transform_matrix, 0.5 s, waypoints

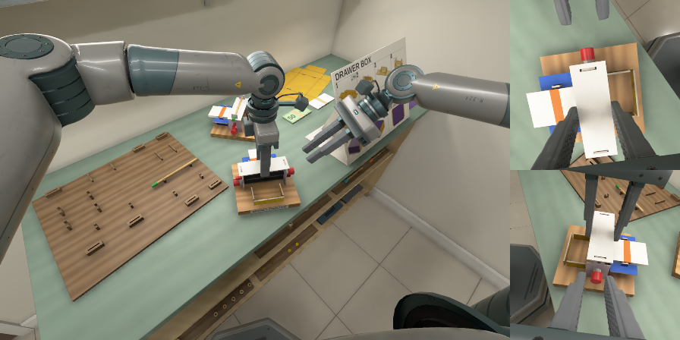R 526 -275 130, 5 70 -71, 100 -7 0, 28. L 542 -147 101, 0 -3 -100, -100 7 0, 47. Base. Camera 131 -22 578, 63 -16 -76, -24 -97 0
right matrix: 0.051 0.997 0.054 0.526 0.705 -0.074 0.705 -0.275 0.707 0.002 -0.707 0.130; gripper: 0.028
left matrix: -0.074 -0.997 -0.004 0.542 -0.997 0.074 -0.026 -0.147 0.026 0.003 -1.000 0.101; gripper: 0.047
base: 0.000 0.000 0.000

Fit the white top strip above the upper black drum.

right matrix: 0.047 0.998 0.052 0.526 0.709 -0.069 0.701 -0.275 0.703 0.004 -0.711 0.130
left matrix: -0.074 -0.997 0.001 0.541 -0.997 0.074 0.004 -0.151 -0.004 -0.001 -1.000 0.083; gripper: 0.042
